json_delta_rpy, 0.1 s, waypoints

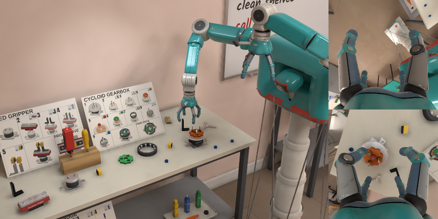R 346 -431 162, 0 0 -100, -14 -99 0, 91, tips 0 -53 123, 52 0 123, 0 52 123, -53 0 123. L 409 92 607, 0 0 -100, 0 -100 0, 126, tips 0 73 123, 73 0 123, 0 -73 123, -73 0 123. Base. Camera 1418 1075 1151, -46 -76 -45, -85 53 -1

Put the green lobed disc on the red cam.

{"right": {"position": {"x": -0.9, "y": 0.1, "z": 0.0}, "rotation": {"roll": 0.0, "pitch": 0.0, "yaw": 0.2}, "thumb": {"thumb_x": 0.0, "thumb_y": -0.6, "thumb_z": -0.6}, "index": {"index_x": -0.3, "index_y": 0.0, "index_z": 0.0}, "middle": {"middle_x": 0.0, "middle_y": 0.8, "middle_z": -0.2}, "ring": {"ring_x": 0.0, "ring_y": 0.0, "ring_z": 0.1}}, "left": {"position": {"x": -1.0, "y": 0.1, "z": 0.3}, "rotation": {"roll": 0.0, "pitch": -0.1, "yaw": 0.0}}, "base": {"forward": 13.0, "left": 0.0, "turn_left": 0.0}}
